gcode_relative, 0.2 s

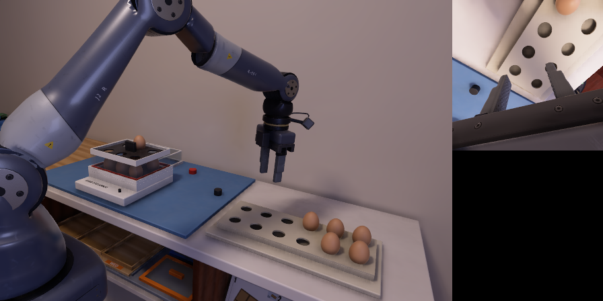R 554 -255 151, 0 1 -100, -61 -80 0, 56. Base. Camera -139 -481 426, 85 44 -29, 48 -88 6

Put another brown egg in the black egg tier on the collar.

G91 G1 X-0.7 Y-53.1 Z-12.1 A0.0 B0.2 C-1.1 S55.8
